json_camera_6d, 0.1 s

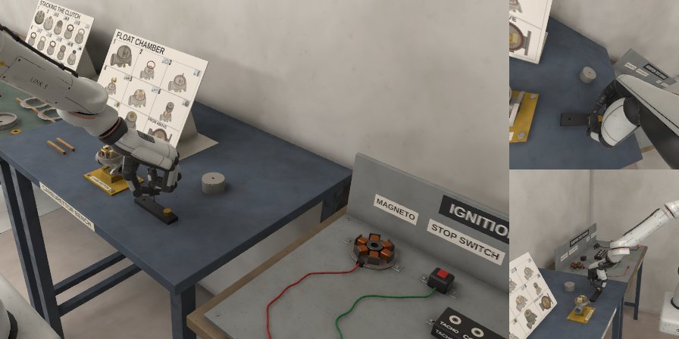R -233 62 1199, -4 87 49, 95 -12 30, 0, tips 24 56 155, 27 75 157, 9 63 94, -14 59 84, -31 58 76. Camera 717, 4 -86 -51
{"arm": {"position": [-0.233, 0.062, 1.199], "rotation": [-0.322, -0.475, 0.819, 0.946, -0.124, 0.301], "gripper": 0.000, "thumb": [0.024, 0.056, 0.155], "index": [0.027, 0.075, 0.157], "middle": [0.009, 0.063, 0.094], "ring": [-0.014, 0.059, 0.084], "little": [-0.031, 0.058, 0.076]}}

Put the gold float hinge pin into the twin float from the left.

{"arm": {"position": [-0.240, 0.048, 1.201], "rotation": [-0.374, -0.401, 0.837, 0.928, -0.155, 0.340], "gripper": 0.000, "thumb": [0.025, 0.059, 0.153], "index": [0.027, 0.072, 0.155], "middle": [0.009, 0.062, 0.094], "ring": [-0.014, 0.059, 0.084], "little": [-0.030, 0.058, 0.076]}}
